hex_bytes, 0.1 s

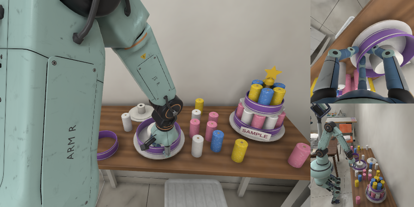R -1 500 445, -5 97 22, -22 -23 95, 19, tips 0 -18 146, 15 9 145, -15 9 146. Base. Camera 559, -4 55 84, 100 7 0

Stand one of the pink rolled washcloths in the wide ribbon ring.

8008097DB800800800D528007F4806800800800800800800800800800
